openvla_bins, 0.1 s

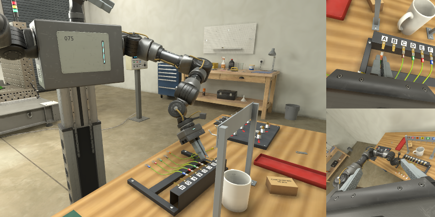R -186 -355 713, 83 40 38, 12 53 -84, 110. L 157 184 807, 46 86 -22, -70 20 -69, 5. Camera 457, 0 -96 -27

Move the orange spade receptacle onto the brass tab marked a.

128 128 128 128 128 128 255 128 128 128 128 128 128 0
